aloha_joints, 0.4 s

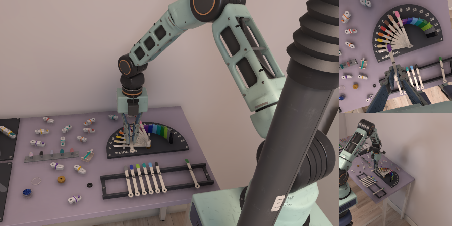R joints -16 49 14 93 -16 40 41, 512 230 892, -1 0 -100, -7 -100 0, 9. Torso joints 437. Base. Camera -345 382 1626, 77 -25 -58, -25 -96 9
[-0.273, 0.863, 0.238, 1.624, -0.276, 0.697, 0.713, 0.06, 0.437, 0.000, 0.000, 0.000]

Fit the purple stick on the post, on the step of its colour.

[-0.141, 0.968, 0.230, 1.395, -0.265, 0.810, 0.558, 0.00, 0.437, 0.000, 0.000, 0.000]
